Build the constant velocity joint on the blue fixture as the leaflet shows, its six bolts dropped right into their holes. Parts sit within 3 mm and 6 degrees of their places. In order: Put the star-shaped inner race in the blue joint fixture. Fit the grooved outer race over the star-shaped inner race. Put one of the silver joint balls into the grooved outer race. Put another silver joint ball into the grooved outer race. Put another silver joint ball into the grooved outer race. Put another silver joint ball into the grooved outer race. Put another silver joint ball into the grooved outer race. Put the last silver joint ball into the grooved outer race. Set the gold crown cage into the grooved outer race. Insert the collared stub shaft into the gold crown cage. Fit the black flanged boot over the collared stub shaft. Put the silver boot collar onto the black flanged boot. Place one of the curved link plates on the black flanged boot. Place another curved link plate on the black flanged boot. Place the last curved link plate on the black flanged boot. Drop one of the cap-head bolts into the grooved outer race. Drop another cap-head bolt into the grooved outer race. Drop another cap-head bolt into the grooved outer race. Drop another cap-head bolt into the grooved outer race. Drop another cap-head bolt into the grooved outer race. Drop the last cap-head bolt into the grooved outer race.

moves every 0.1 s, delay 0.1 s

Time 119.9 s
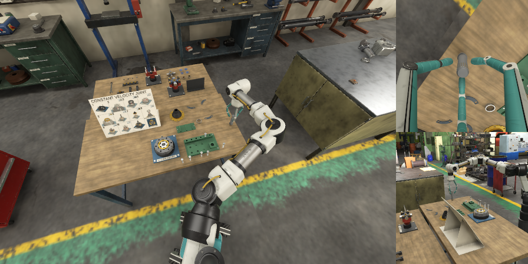C557 R567723431500600500408500460045t500471699i525514700m475514700e580635339 E424556

R499500498t500503500i497498500m503498500
Rt500508500i492495500m508496500
Rt500512500i489494500m511494500
Rt500512500i489494500m511494500
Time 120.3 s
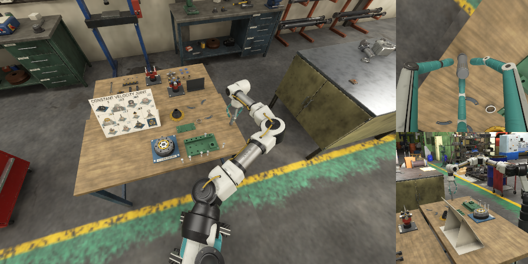C557 R567723431500600500408500460032t500477699i519511700m480511700e580635339 E424556

Rt500505499i493496498m507496498
Rt500514494i479488490m519489491
Rt500525489i466480482m533481483
Rt500528488i463479480m536480481
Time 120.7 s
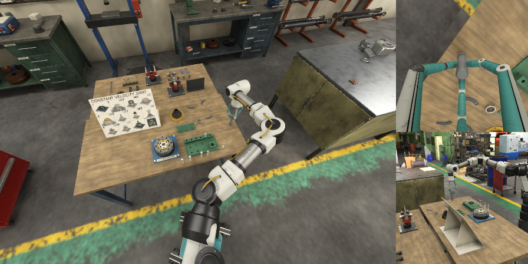C557 R567723430500600500408500460018t500485698i513508699m487507699e580635338 E424556

Rt500530487i461477478m539478478
Rt500524490i467480483m533482483
Rm533481483
hold
